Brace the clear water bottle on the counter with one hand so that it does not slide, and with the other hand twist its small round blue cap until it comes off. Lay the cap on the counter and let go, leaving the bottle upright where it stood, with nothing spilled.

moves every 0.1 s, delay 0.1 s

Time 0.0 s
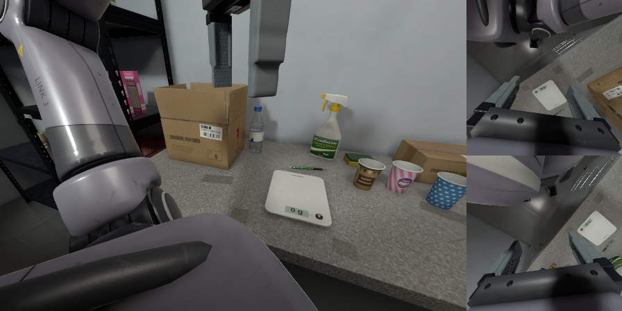C528 R545497260500600500458500591094e546477197 L500505305501600501457500590094e438486319

hold
L505504499497497499500
L514509498493492497500
L527517496488486495500
L539525495482480493500e509508518
L547530495478475491500e510514526
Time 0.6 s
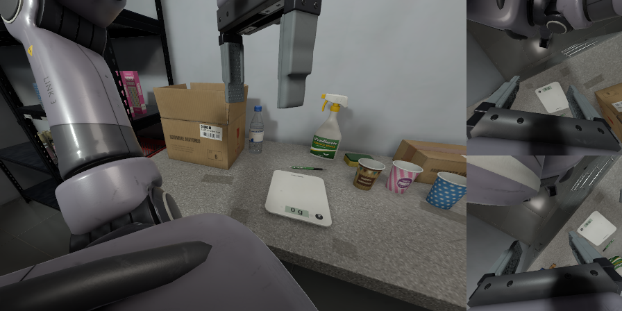C528 R545497260500600500458500591094e546477197 L508510304507599488444514582094e439486321

L552531497475471490490e507517525
L552530501474469489500e501519521
L550527507475468488500e497520519
L545523515476466488500e492523518
L539519524477465488500e488523514
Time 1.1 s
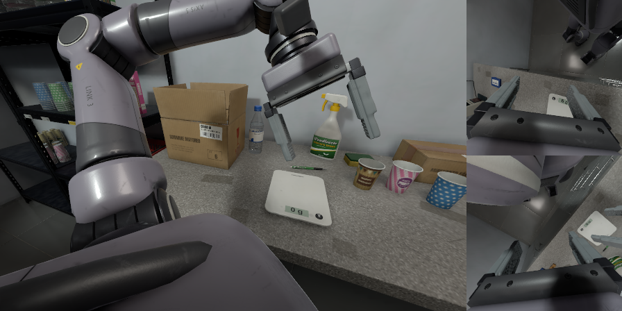C528 R545497260500600500458500591094e546477197 L535526306541582459420553528094e442494333

L532514533478465488500e484523510
L526511541480465488500e482520504
L520509549481464488500e480516498
L514507556481464487500e480511494
L506505563482464486500
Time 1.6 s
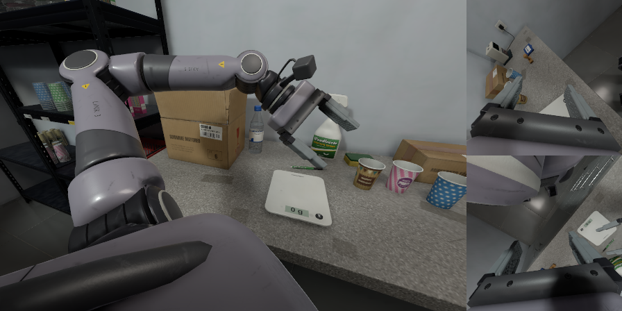C528 R545497260500600500458500591094e546477197 L549533327580553472440567455084e434505337

L498505569483464485500
L492504572484466484500
L488504573486467483500
L487505574487468481500
L488505574489469479500
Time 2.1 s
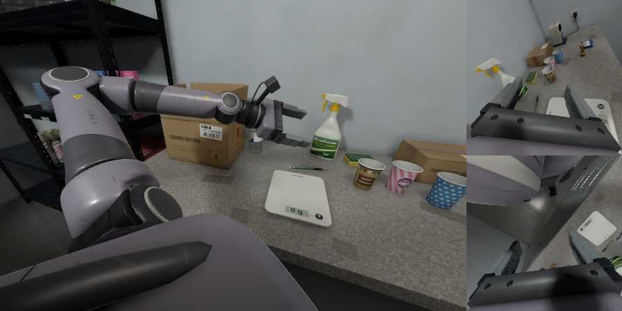C528 R545497260500600500458500591094e546477197 L546535363596524516500556417084e425511334

L495501574492469477500
L504495572495468475500e524534530
L506493564496466475500e533544534
L501495555496463478500
L488506543493461483500
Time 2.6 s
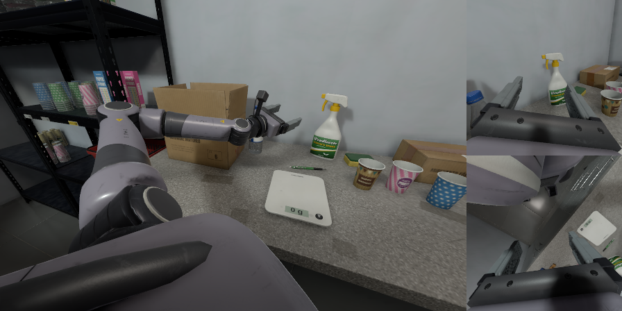C528 R545497260500600500458500591094e546477197 L545534399574489566566530431084e433529346

L474522530488461487500
L464532519486463490500
L461536513486465492500
L466532508488471494500
L474525505491479496500
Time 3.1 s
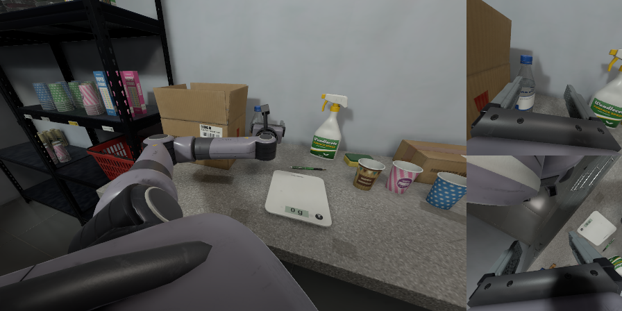C528 R545497260500600500458500591094e546477197 L530548412516497599599504484084e448551354

L484514502495487498500
L493506501
hold
hold
L500500501
L499503506500502500500
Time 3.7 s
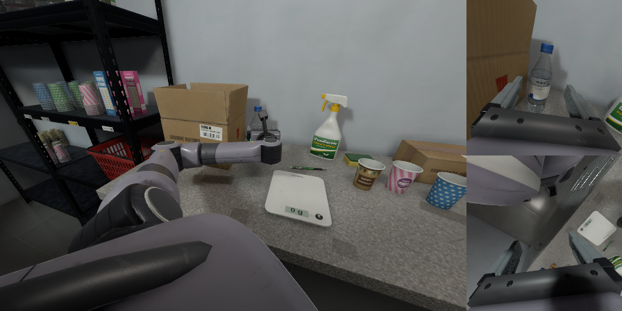C528 R545497260500600500458500591094e546477197 L524553412500503600600500500084e452556354

L498507512500504500500
L496511520499505500500
L496513527499506500500
L498513533500506499500
L500511536500506499500
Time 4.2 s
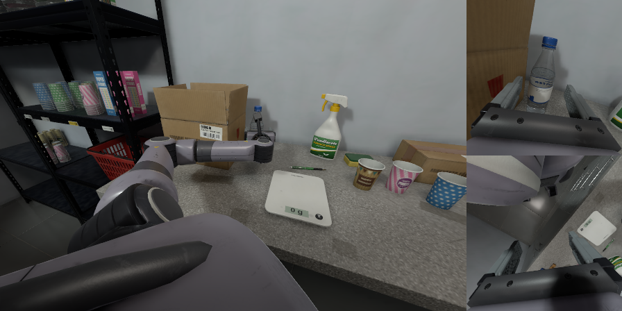C528 R545497260500600500458500591094e546477197 L523557421507504600600500493084e448552354

L502507533
L503504527
L503502521
L502500515
L502500508
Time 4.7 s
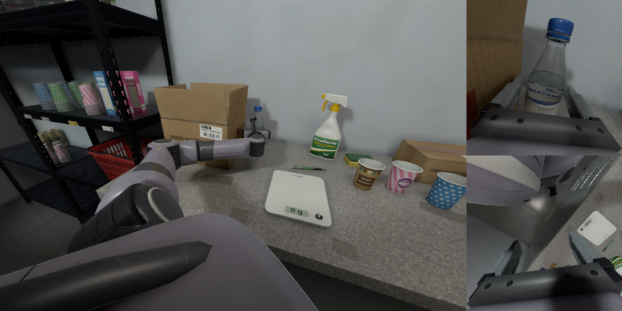C528 R545497260500600500458500591094e546477197 L523561437512504599599500488084e450555354

hold
hold
L499500500500500500475
hold
L500500500
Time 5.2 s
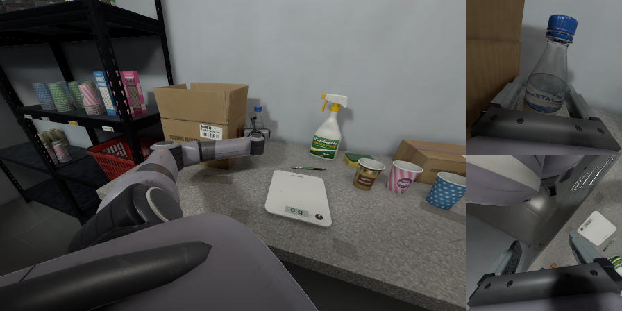C528 R545497260500600500458500591094e546477197 L523561439512504599599500488084e451556354

hold
hold
hold
hold
hold
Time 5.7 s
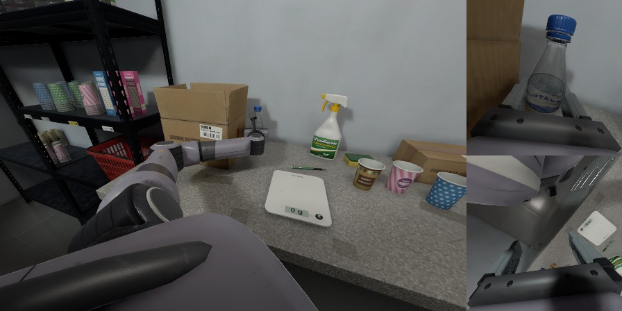C528 R545497260500600500458500591094e546477197 L524561439512504599599500488063e451556354

R506503503502502502500 L499493496
R514506507505505505500 L499485490
R524511510509508509500 L499476479
R531513513512510511500 L500474468501501500500
R537516516514512513500 L511480458501507500500
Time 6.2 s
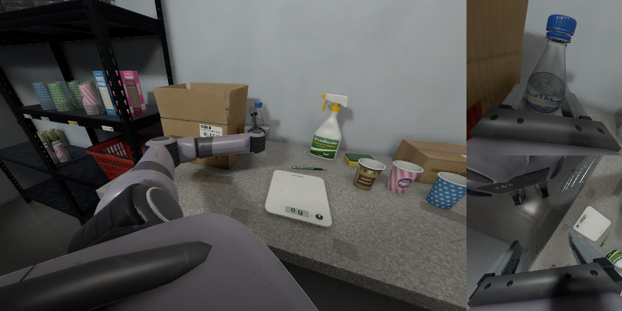C528 R552501264491599510466488593094e552478194 L523555432513504599599500487062e449553354

R541517519515513515500e534515485 L525487454501513500500
R543518520515514516500 L535492453500516500500
R543518520516514516500 L539493454500518500500
R542519521515515516500 L540494454500520499500
R541519521515515517500 L541494454501521499500
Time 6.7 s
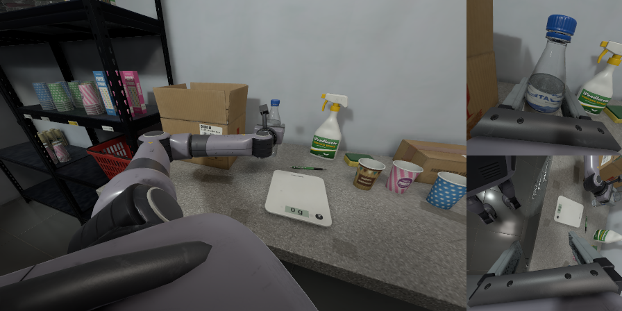C528 R574510274471587540498457590094e570487187 L539550408537504593593500463062e446549353

R539521523514515519500e528528494 L540495454501521500500
R538524523513516522500e526531497 L540495454501521500500
R535527524511516524500e525535501 L540495453500520500500
R531529525510515527500e524540504 L539495452500520500500
R522532526509514530500 L537496451500521499500
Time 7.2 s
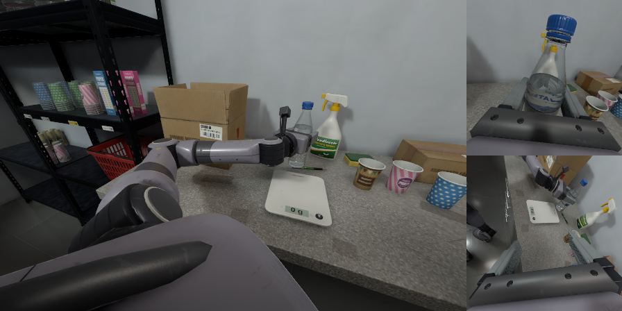C528 R594524287457560568542447573094e585503185 L561548384569504572573500431062e451554354

R514536526508513532500 L535497450500522499500
R504538526506512534500 L533499448500523500500
R496538525505510535500 L530500446501524500500
R490535522505508532500 L524503444500524500500
R487531519504506527500 L519505443500525500500
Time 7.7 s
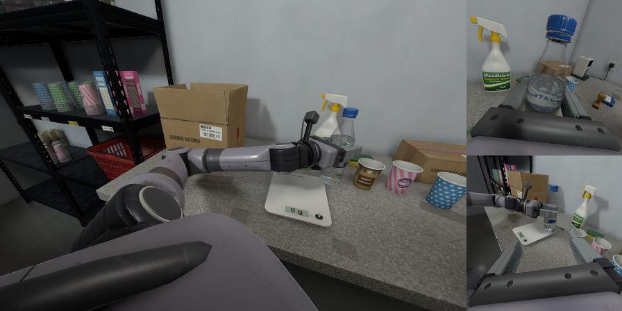C528 R597544301449521583581479555094e595529189 L579548357592503538538500408062e459561355

R488523514503504520500 L515508442500525499500
R491515509502502514500e500519504 L511512445500524499500
R496508504501501507500 L507519458500519500500
L504524474500512500500
R499500500 L502524488500506500500
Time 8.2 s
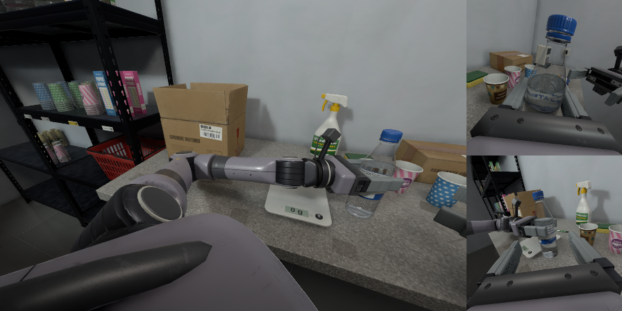C528 R593553306450503587587500550094e595543191 L586555331600503500500500400062e463564354

L501519496500502501522
L500509500
hold
hold
hold
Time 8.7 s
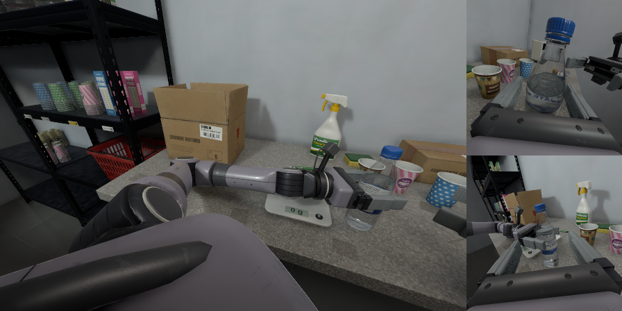C528 R593553306450504587587500550094e596543191 L586561329600503496496500400084e463568353

hold
hold
L500501500
hold
hold
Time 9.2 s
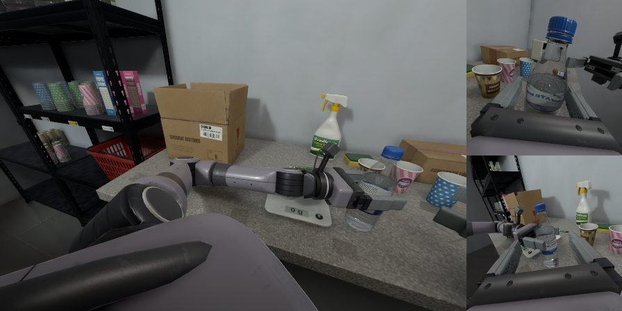C528 R593553306450504587587500550094e596543191 L586562329600504496496500400084e463568353

hold
hold
hold
hold
hold
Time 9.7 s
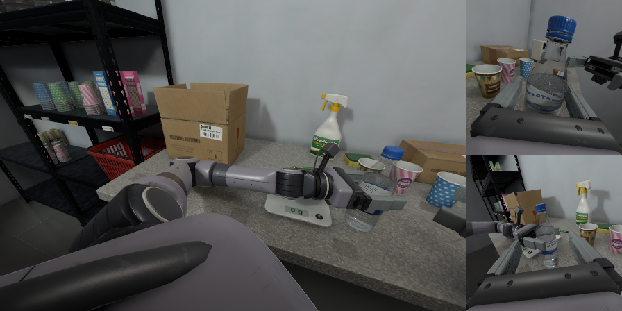C528 R593553306450504587587500550094e596543191 L586562329600504496496500400084e463568353

hold
hold
hold
hold
hold
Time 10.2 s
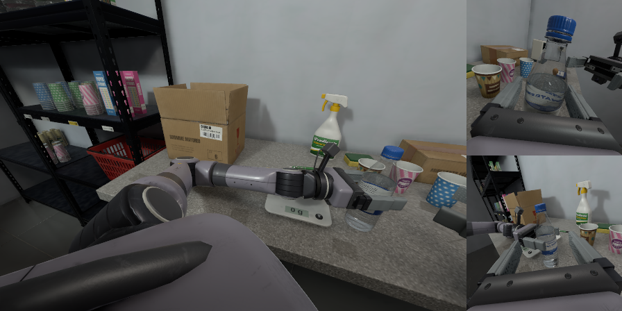C528 R593553306450504587587500550094e596543191 L586562329600504496496500400084e463568353

L497494500500500503500
R500501501 L493488500500500507500
R498505504499500500500 L488481500501500512500
R495510508498500499500 L486476501501500516500
R493515511498500499500 L487473502500499519500
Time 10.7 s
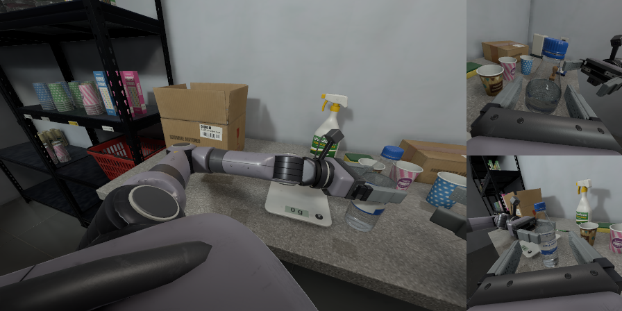C528 R592554307450505587587500550094e595544192 L583556329599516497497500400084e462558356

R493518513498500499500 L489474501500499522500
R491522517497500498500 L492473500499499525500
R487527523496501497500 L496472499498498528500
R484529528496501498500 L500472499497497531500
R483525532497500498500 L502472499497496532500
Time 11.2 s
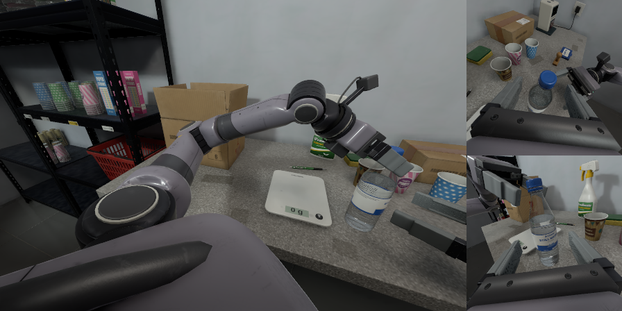C528 R586566317451511586587500549094e592547200 L579541329582557499501496400084e473544358

R483517532498500499500 L502475500497495532500
R484509528 L501480500497493532500
R487504522499500500500 L501486500497490531500
R491501517 L501493500498487530500e536460469
R494501512500501500496 L501498501498486528500e527460468
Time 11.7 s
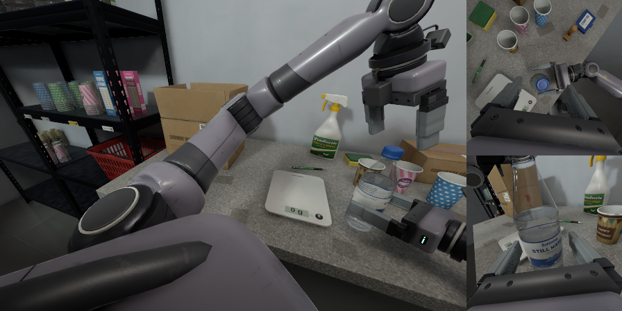C528 R578572331450514586587500550094e582552216 L580530328538593499517493402084e503525348

R497501506500501500500 L500500502498487523500e522468470
L501502501499489519500e519477472
R500500500 L500502502499491514500e514482477
R500499499500500500496 L500500501499494509500e508486483
R500500500
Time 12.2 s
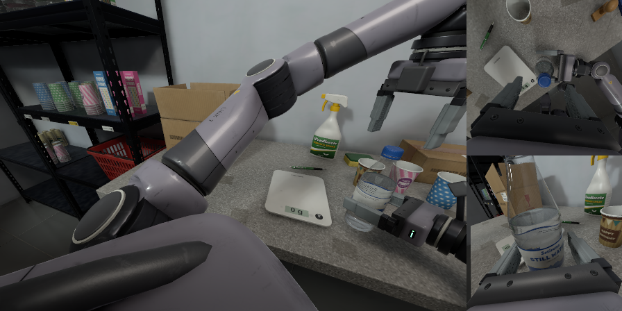C528 R577573333451514586587500549086e579552220 L580530329502600500538499407084e514509332

R500500500500500500496
hold
R500500500500500500496
hold
R500500500500500500496
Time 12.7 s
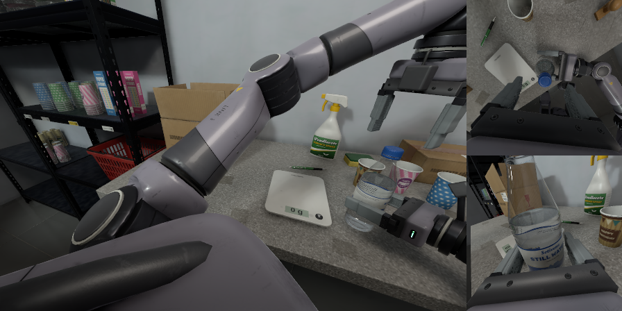C528 R577573333451514586587500549078e579552220 L580530329500600500538500408084e515507330

hold
R500500500500500500496
hold
R500500500500500500496
hold
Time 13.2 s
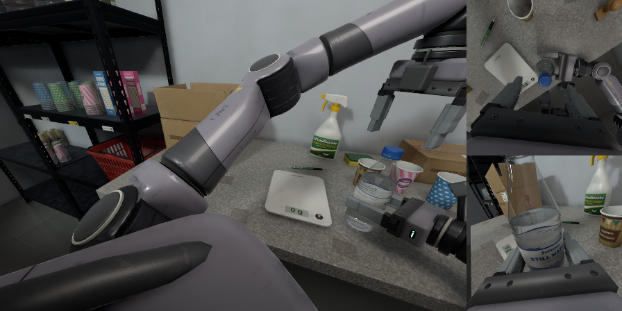C528 R577573333451514586587500549068e579552220 L580530329500600500538500408084e515507330

R500500500500500500496
hold
R500500500500500500496
hold
R500500500500500500496
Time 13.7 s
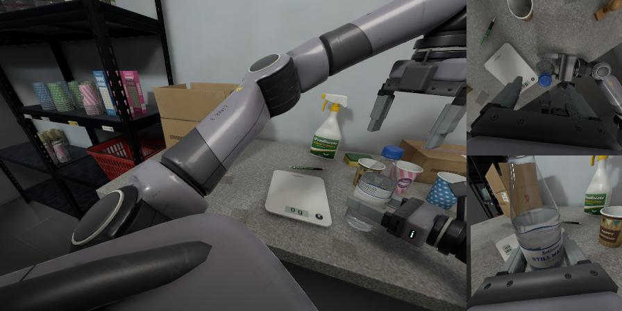C528 R577573333451514586587500549064e579552220 L580530329500600500538500408084e515507330

hold
R500500500500500500506
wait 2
L500508500500500500460e497500503
L500516499e494501507
L499520500e494504509
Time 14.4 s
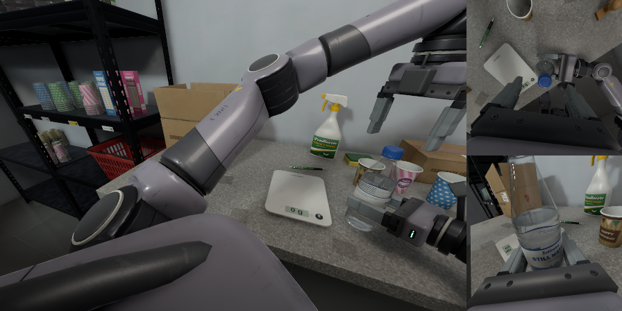C528 R577572333451514586587500549063e579552220 L580532329500600500538500408084e515507331

L499518500e495506509
L500511500
hold
hold
L500500500500500500460
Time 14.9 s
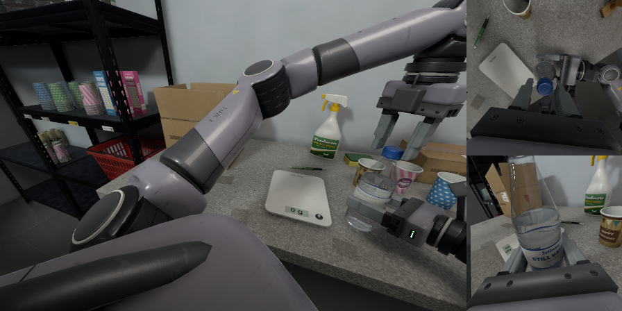C528 R577573333451514586587500549063e579552220 L580538329500600500538500408044e513509334

L500501500500500500460
L500501500500500500490
R500500500500500500506 L500501500500500500490
L500501500500499500490
L500501500500494500500
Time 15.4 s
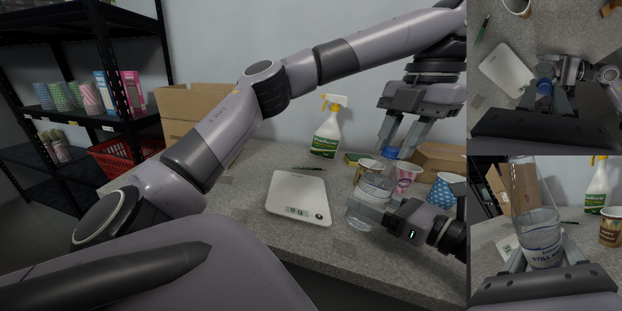C528 R577573333451514586587500549063e579552220 L580538329500600500538500408030e513509334

L500500501500487500500
L500500501500478500500
L500500501500470500500
L500501501501462500500e499496498
L500501501501457500500
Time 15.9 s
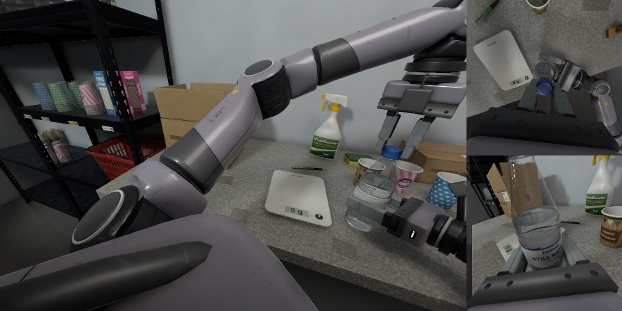C528 R577573333450514586586500550062e578552220 L580538329500600499568499426030e513509334

L500501501501453500500
L500501501501450501500e499494497
L500501501501449501500
R501500500500500500500 L500501501501449501500
L500501501501449501500
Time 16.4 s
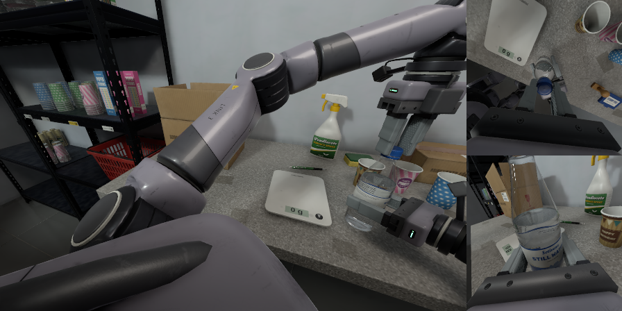C528 R577572333451514586587500550062e579552220 L580538329501600499600499506030e512506333

L499501501501449501500e498494497
L499501501501449501500
L499501501501449501500
L499501500501449502500e499494496
L499501500501449502500
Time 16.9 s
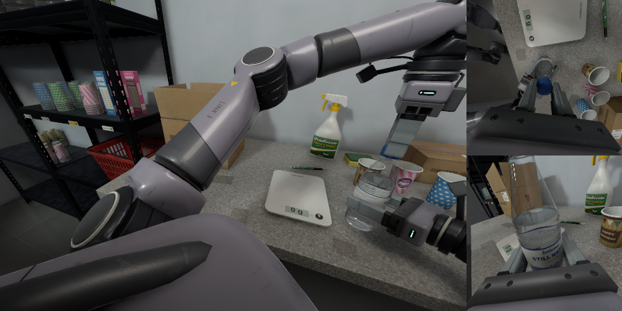C528 R577572333451514586587500550062e579552220 L580537329501600499554500584030e511504332

L499501500501449501500
L498501500501449501500e499495497
L498501500501449501500
L499501500500450502500e499494495
L499501500500450502500
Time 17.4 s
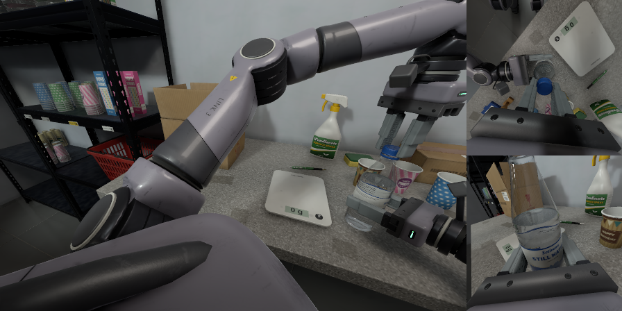C528 R577573333451514586587499550062e579552220 L580537329501600500464501593030e510502331

L499502500501449502500
L498502499501449501500e499494495
L498502500500449501500
L498502500500449502500
L499502500500449502500e501493493
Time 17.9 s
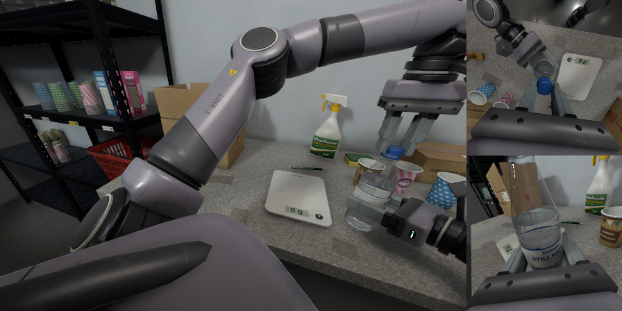C528 R577573333451514586587499550062e579552220 L580537329501600500404502527030e509499329

L499502499501450502500
L499502499501451501500e501499498
L499502499500456501500
L499502500500464501500
L500500500500472501500
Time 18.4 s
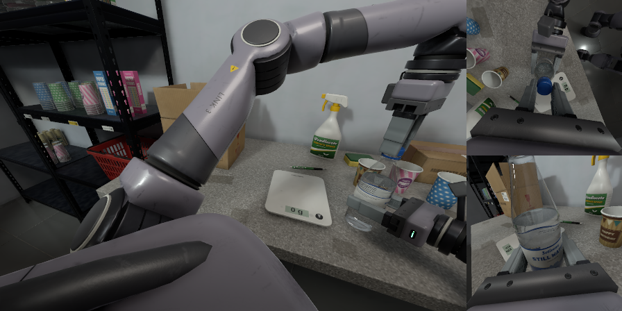C528 R577572333451514586587500550062e579552220 L580537329501600500417501444030e509497327

L500499500500479501500
L500499499500489501500
hold
L500499500500500500500
hold
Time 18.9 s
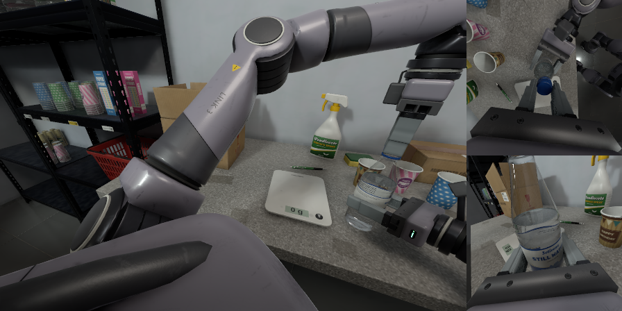C528 R577572333451514586587500550062e579552220 L580537329500600500434500425030e510496326

L500499500
L499494499
L498488500500501500500
L494484502500507500500
R500500500500500500532 L487485506500516500500e488493503
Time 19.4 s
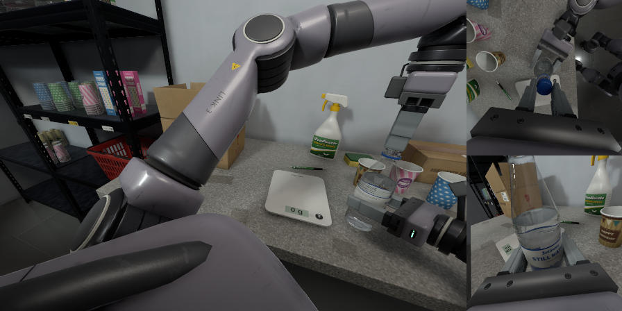C528 R577572333451514586587500550062e579552220 L579533329500600500432500426030e510496325

L474491511500529500500e475494515
L464498515499541500500e464499525
L458502517499547500500e459505529
L457502518499549500500e459509528
L457502517500550500500e460512526
